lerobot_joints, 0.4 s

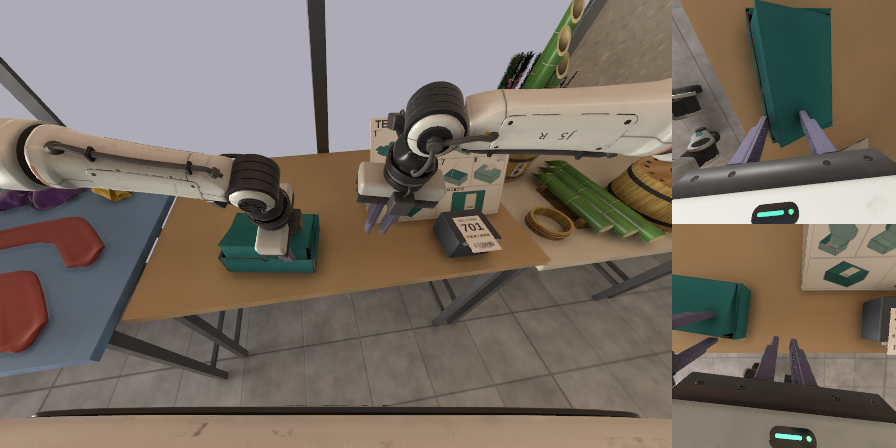R joints 102 34 -100 113 -93 76 81, 450 -85 171, 21 10 -97, -1 -99 -10, 20. L joints 98 32 -110 116 72 -72 -3, 454 107 102, 29 0 -96, 96 -2 29, 58. Torso joints 357. Base. Head 0 50. Camera 147 0 541, 64 0 -77, 0 -100 0
{"right_j1.pos": 102.1, "right_j2.pos": 33.7, "right_j3.pos": -99.7, "right_j4.pos": 112.6, "right_j5.pos": -92.6, "right_j6.pos": 75.7, "right_j7.pos": 80.9, "right_grip.pos": 16, "left_j1.pos": 98.5, "left_j2.pos": 32.0, "left_j3.pos": -109.6, "left_j4.pos": 115.7, "left_j5.pos": 72.2, "left_j6.pos": -72.0, "left_j7.pos": -3.0, "left_grip.pos": 46, "t1.pos": 356.8, "forward.pos": 0.0, "left.pos": 0.0, "turn_left.pos": 0.0, "pan.pos": 0.0, "tilt.pos": 50.0}

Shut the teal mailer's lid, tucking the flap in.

{"right_j1.pos": 102.1, "right_j2.pos": 33.7, "right_j3.pos": -99.6, "right_j4.pos": 112.5, "right_j5.pos": -92.5, "right_j6.pos": 75.7, "right_j7.pos": 80.8, "right_grip.pos": 16, "left_j1.pos": 95.7, "left_j2.pos": 28.0, "left_j3.pos": -105.8, "left_j4.pos": 98.1, "left_j5.pos": 93.5, "left_j6.pos": -76.9, "left_j7.pos": -22.0, "left_grip.pos": 45, "t1.pos": 356.7, "forward.pos": 0.0, "left.pos": 0.0, "turn_left.pos": 0.0, "pan.pos": 0.2, "tilt.pos": 50.0}
